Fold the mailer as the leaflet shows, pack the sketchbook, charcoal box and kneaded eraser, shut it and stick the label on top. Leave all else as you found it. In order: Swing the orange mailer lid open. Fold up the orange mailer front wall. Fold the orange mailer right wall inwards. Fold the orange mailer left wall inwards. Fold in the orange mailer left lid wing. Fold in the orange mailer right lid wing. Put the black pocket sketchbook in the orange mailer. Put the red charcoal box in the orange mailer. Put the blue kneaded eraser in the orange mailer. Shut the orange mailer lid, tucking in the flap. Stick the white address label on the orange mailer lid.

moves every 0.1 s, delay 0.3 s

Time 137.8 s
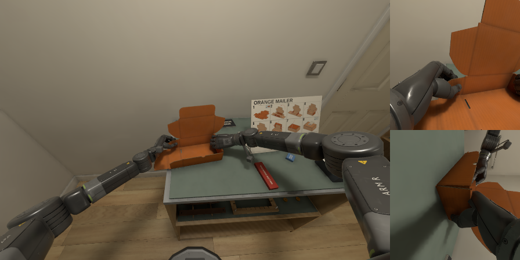C539 R534638385482569570403501474004t514544623i521563623m504562625r488562621l472566609e598562303 L472633382567559545526538411000t520459623i522443627m503448625r488452622l474452608e399602278 E500538

L500498499t496518501i499488499m500487500r500482501l498484501
L493492495t496520501i500486499m501486500r500480501l499481501
L485486490t498519501i500484500m501485501r500483499l500483501
L480483488t499510500m500486500l501485500
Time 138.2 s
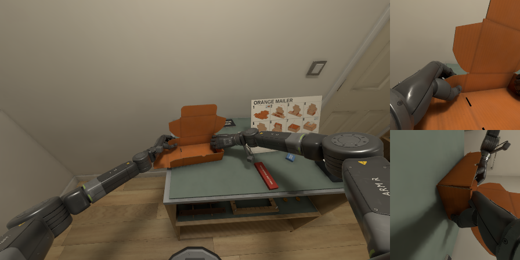C539 R534638385481569570404500473004t515545623i521564623m504563625r488562621l472566609e598562303 L472633382567559545526538411018t518469623i521435625m503438625r488440622l473439609e398602278 E500538

L482483488499500501500i500495500m500490500r500491499l500489499
L490487494494500505500t500501500
L496492501489499510500
L499494504486499513500e495449529
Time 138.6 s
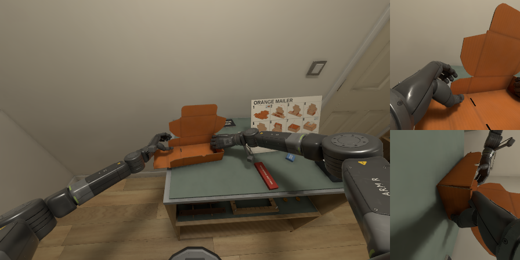C539 R534638385480569570404500473004t515545623i521564623m504563625r488562621l472566609e598563303 L465627378567559545526538411050t515486624i521420625m504422625r488424622l473421610e392598275 E500538

L499495504486499514500e501451528
L499495504486499514500e506458525
L499495504485499514500
L499495503485499514500
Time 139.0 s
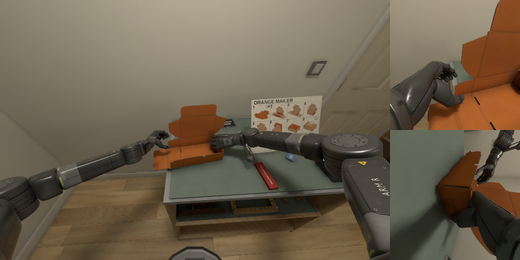C539 R534638385480569569404500472004t514545623i521564623m504563625r488562621l472566609e598563303 L463624377557574535523527406052t515486624i521420625m504419625r488419622l472417609e387581282 E500538

L500496503487499513500
L504505502492499508500
L508513500
L509518498499500500500
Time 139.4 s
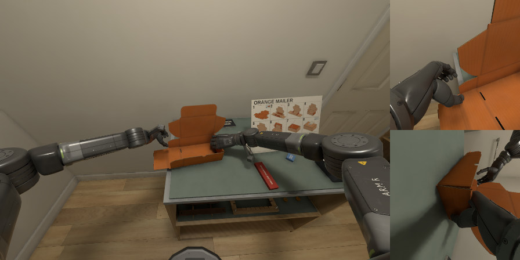C539 R534638385480569569404500472004t515545623i521564623m504563625r488562621l472566609e598563303 L461623378537591517521509403052t515486624i521420625m504419625r488419622l472417609e392563294 E500538

L508517497
L508511489502500500500
L508504482504500501500e495505495
L509500479503500504500
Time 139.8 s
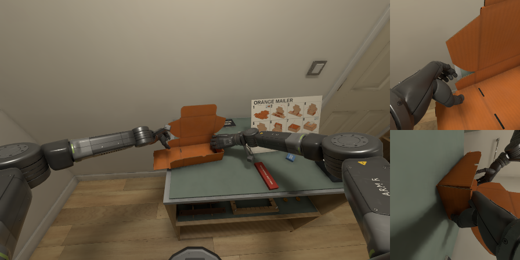C539 R534638385480569569404500472004t514545623i521564623m504563625r488562621l472566609e598563303 L464630377535593514521507402052t515486624i521420625m504419625r488419622l472417609e396566296 E500538

L514499480502500506500
L518499484502499507500
L521499487502499507500
L524499490502499507500i500501500
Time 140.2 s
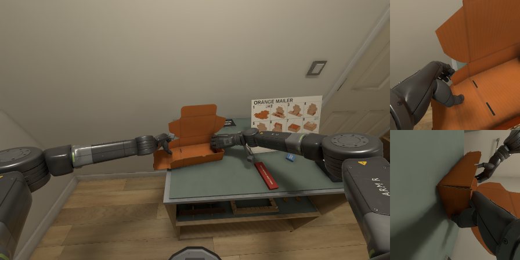C539 R534638385480569569404500472004t514545623i521564623m504563625r488562621l472566609e598563303 L468631369530594518520512403052t515486624i521419625m504419625r488419622l472417609e395568295 E500538

L525499494502499508500
L526500499502499508500e528500517
L525500505502499508500
L523500510502499507500
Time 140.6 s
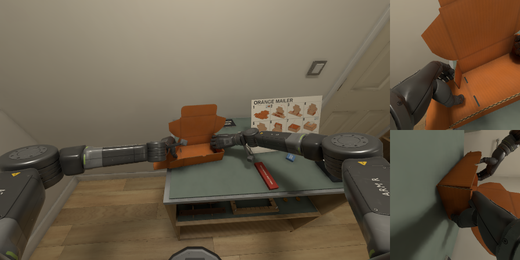C539 R534638385479569569404500472004t514545623i521564623m504563625r488562621l472566609e598563303 L476631365521595522521517404052t515486624i521420625m504419625r488419622l472417609e400569298 E500538

L519501513501500505500
L515501517501500504500
L510501517502500504500
L500498503503504503500
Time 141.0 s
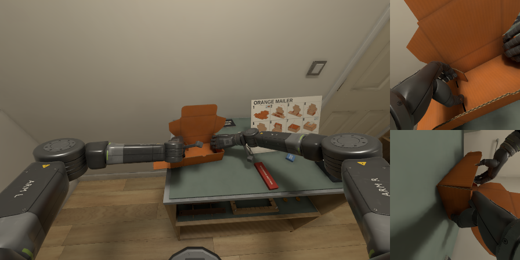C539 R533638385479569569404500472004t514545623i521564623m504563625r488562621l472566609e598563303 L486631369509597525520522405052t515486624i521421625m504419625r488419622l472417609e415570306 E500538

L488495487503508502500e479492494
L480490483503510501500
L478486486503512500500
L478484489502513500500
